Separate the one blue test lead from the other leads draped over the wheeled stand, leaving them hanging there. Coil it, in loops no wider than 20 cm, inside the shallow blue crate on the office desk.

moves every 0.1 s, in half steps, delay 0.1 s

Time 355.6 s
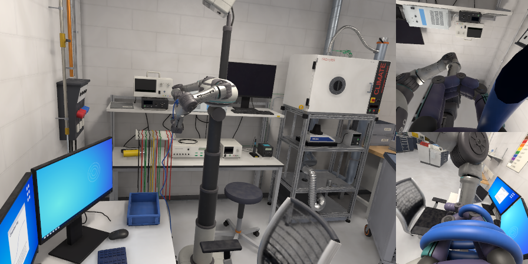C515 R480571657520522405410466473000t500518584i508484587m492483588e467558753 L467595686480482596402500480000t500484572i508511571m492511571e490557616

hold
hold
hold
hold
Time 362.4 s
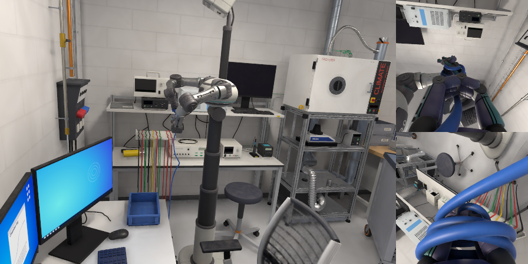C515 R476592705543583535435555448000t500521582i508484588m492484589e462541742 L467595686480483596402500480000t500483572i508512570m492511571e490558616

R600474432418524436500
R580458408408532450500t500504495e524566542
R548446396404538468500
R516440392404544486500
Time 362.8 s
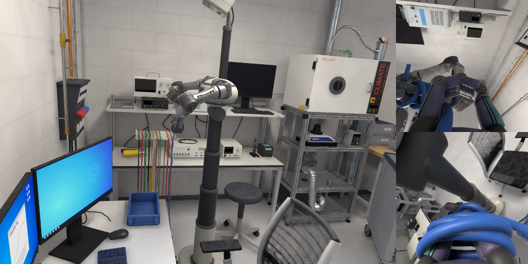C515 R495585685576557468442536427000t500522581i508484588m492484589e467556754 L467595686480482596402500479000t500483572i508512570m492510571e491558616

R488442400412550504500t500504494
R466446414422554518500
R452454430436556532500
R444462442450556540500
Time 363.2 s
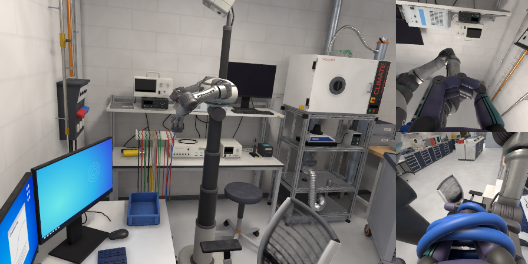C515 R490576667554532422418497442000t500522581i508483588m492484589e470563755 L467594686479484596402500479000t500483572i508512570m492511571e491557615

R452468458466546538500
R466472474482532532500t500503497
R480474488490516522500i500490489
R490476494t500503496
